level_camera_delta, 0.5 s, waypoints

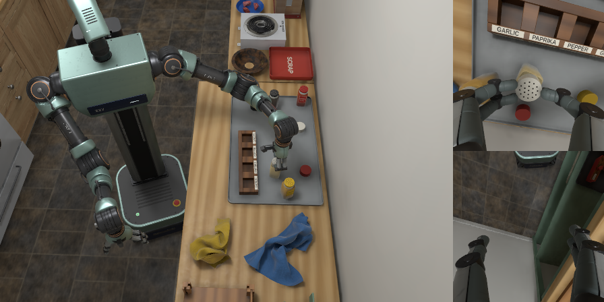R -386 1354 484, 0 100 0, 95 0 31, 126, tips 0 -75 146, 12 74 147, -12 74 147. L 195 1343 835, -4 100 1, -14 -2 99, 32, tips 0 26 130, 12 -23 131, -12 -23 131. Base. Camera 2309, -1 83 55, 100 1 0

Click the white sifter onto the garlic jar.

R500500500 L499520500500500500485t500475485i500522488m500522488 B500500500
